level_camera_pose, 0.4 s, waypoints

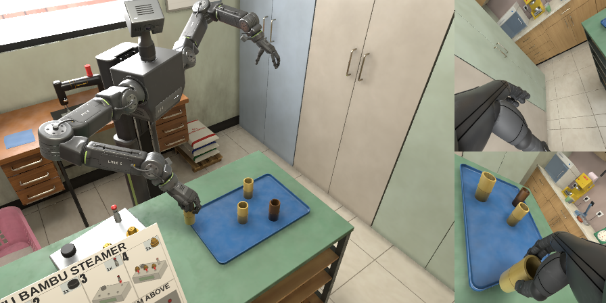R -143 828 748, 0 100 0, 96 0 -29, 29, tips 13 18 104, 20 59 105, 5 60 105, -9 34 53, -18 34 47. L 171 634 1458, 0 100 0, -89 0 45, 81, tips 13 10 103, 18 -89 104, 3 -90 105, -11 -90 102, -24 -88 86. Base. Camera 929, -1 62 79, 100 2 0
R464707437500600500596500471029t500500500i500500500m500500500r500500500l500500500 L543659615500600500411500545081t500500500i500500500m500500500r500500500l500500500 B500500500

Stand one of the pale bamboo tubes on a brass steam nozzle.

R447692419500600500596500472015t503531488i498483495m499483493r500500497l500500497
